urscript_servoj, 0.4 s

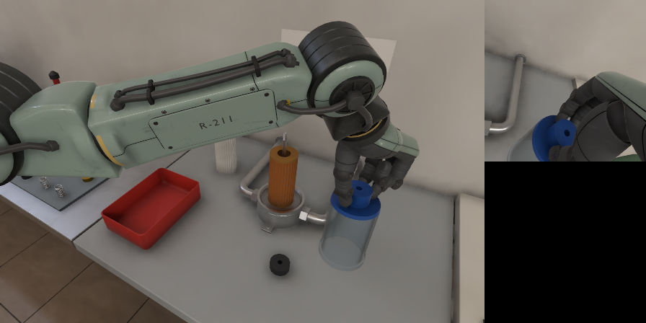R joints 69 16 85 16 -68 -27, 361 -529 176, 0 0 -100, 73 -69 0, 32, tips 20 30 148, 31 81 150, 8 81 149, -13 51 68. Torso joints 839. Camera -37 -446 504, 78 22 -59, 26 -97 -2
servoj([1.2012, 0.2836, 1.4905, 0.2855, -1.1917, -0.4669])
rq_move(184)
set_thumb([0.020, 0.030, 0.148])
set_index([0.031, 0.081, 0.150])
set_middle([0.008, 0.081, 0.149])
set_ring([-0.013, 0.051, 0.068])
set_torso([0.839])

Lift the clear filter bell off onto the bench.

servoj([1.1978, 0.2725, 1.4472, 0.2894, -1.1316, -0.4753])
rq_move(218)
set_thumb([0.023, 0.060, 0.138])
set_index([0.029, 0.066, 0.146])
set_middle([0.008, 0.067, 0.144])
